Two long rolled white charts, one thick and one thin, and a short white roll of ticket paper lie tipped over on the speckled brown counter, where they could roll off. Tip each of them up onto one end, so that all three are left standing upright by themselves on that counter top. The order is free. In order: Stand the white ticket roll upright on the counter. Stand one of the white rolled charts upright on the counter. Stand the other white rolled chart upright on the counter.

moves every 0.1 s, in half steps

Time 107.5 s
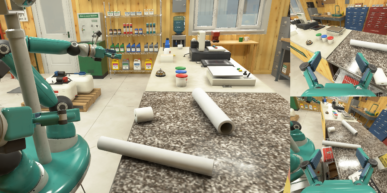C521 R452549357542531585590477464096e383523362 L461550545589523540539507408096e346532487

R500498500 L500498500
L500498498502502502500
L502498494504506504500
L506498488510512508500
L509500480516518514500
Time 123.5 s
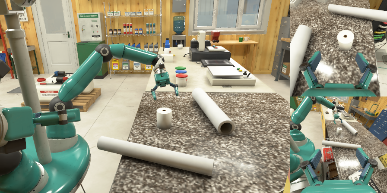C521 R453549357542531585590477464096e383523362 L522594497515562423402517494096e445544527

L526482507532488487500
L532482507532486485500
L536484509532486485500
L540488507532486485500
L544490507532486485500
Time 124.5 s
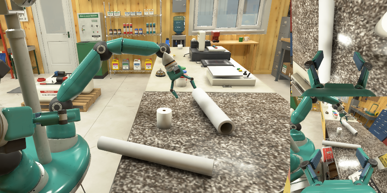C521 R453549357542531585590477464096e383523362 L548591501548585477412547490084e447539515

L568510508532488485500
L566514510530486485500
L562514510526488487500
L546512505520492491500
L530508505512494494500
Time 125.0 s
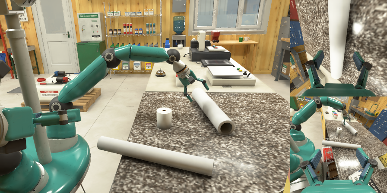C521 R453549356542531585590477464096e383523362 L563594503558581502419558495084e457547507

L514502502506496496500
hold
L498498500
hold
L500500502
L506510502
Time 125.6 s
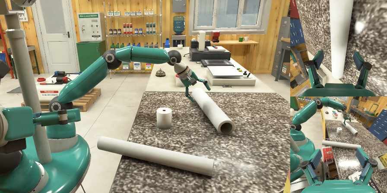C521 R453549356542531585590477464096e383523362 L564595503559581504420559495084e458548506

L514522500500502502500
L524534501
L532544503
L534548503
L532546503
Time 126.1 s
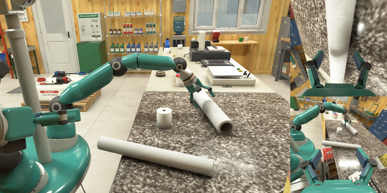C521 R453549356542531585590477464096e383523362 L571605503558581503419558495084e466558504

L528538501
L522528501
L514516500
L508508502500500500460
L502502502500500500460
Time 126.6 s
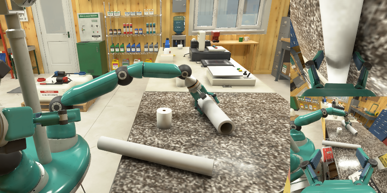C521 R453549356542531585590477464096e383523362 L577612504558581503419558495084e471568502

L500500500500500500460
L500496500500500498460
L500498500500500500460
L500498500500500500490
L500498500500500500490
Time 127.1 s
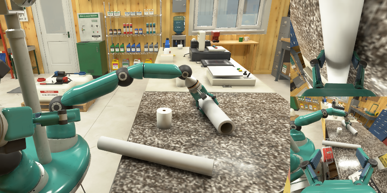C521 R453549356542531585590477464096e383523362 L577613504558581503419558495070e471569502

L498498500500500500490
hold
hold
hold
L494482500
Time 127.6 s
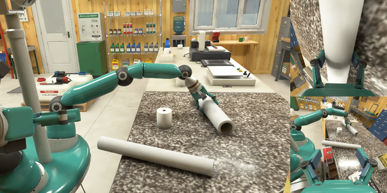C521 R453549356542531585590477464096e383523362 L577613504558581503419558495070e471568502

L488464500496500500500
L482434500486500498500
L474412499474500497500
L472406501466500497500
L476414503462500497500
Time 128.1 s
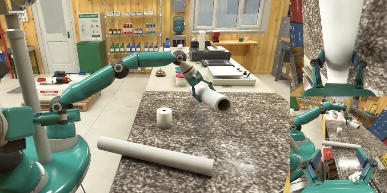C521 R453549356542531585590477464096e383523362 L571594504560579487420558483070e466560506

L478424503460500497500
L480430501460500497500
L480434503462500497500
L478438503462502499500
L480444503460502499500
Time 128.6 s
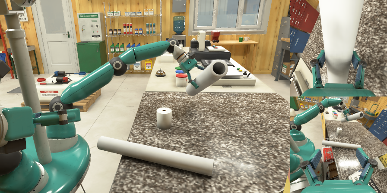C521 R453549356542531585590477464096e383523362 L566576504561568459421549463070e463558513

L480448503460500497500
L480452501462500497500
L478454503462500497500
L480460503462500497500
L480466503462500497500
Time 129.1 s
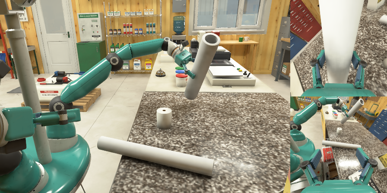C521 R453549357542531585590477464096e383523362 L561565505563547438422535448070e458554520

L480470503462500497500
L480474503462500497500
L480480505462500499500
L480488505460500499500
L478494503460500497500
